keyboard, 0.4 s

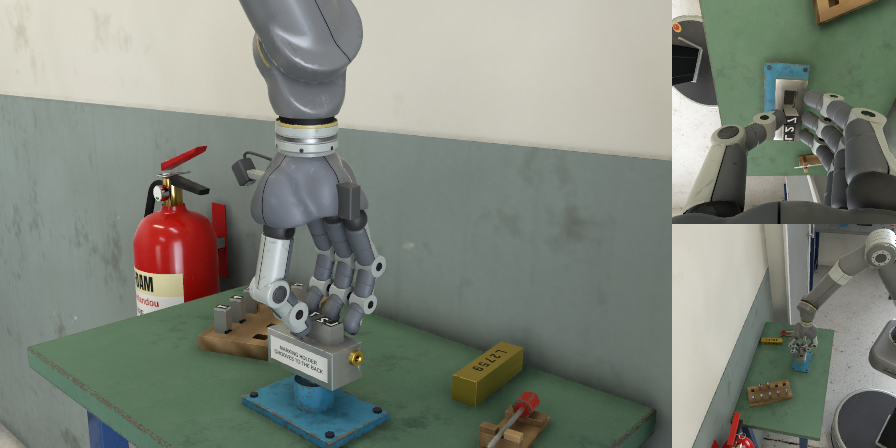R -30 263 690, -1 100 9, 70 -6 71, 22, tips 0 -10 174, 30 34 178, 0 35 178, -30 34 178. Camera 377, 0 23 97, 100 0 0

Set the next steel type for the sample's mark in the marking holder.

> z3 thumb 0 -7 4 middle 0 -2 0
